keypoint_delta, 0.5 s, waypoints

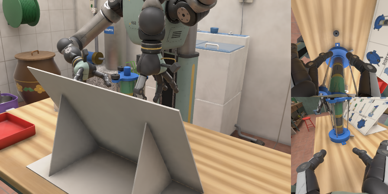R -179 344 1019, 57 35 -74, -79 0 -61, 70, tips 0 -45 145, 23 101 130, 0 43 147, -23 102 129. L 20 307 788, 0 100 0, -68 0 -74, 34, tips 0 27 144, 23 -102 129, 0 -25 146, -23 -101 131. Camera 438, 1 35 94, 100 -2 0

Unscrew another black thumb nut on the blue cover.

Rt500500500i500502499m500500500r500500500 L435375533491500523509499481t500500500i500500500m500501500r500498498
